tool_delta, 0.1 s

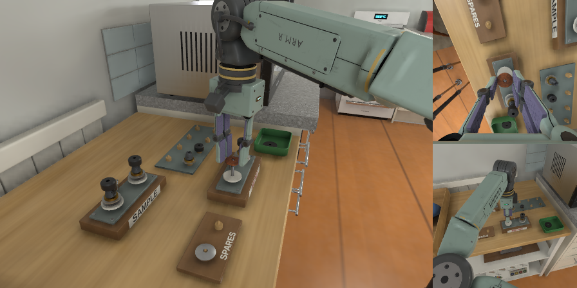R 36 276 471, 0 100 0, -84 0 54, 30. Camera 369, 0 48 88, 100 -1 0

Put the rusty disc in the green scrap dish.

R494500479500500504496
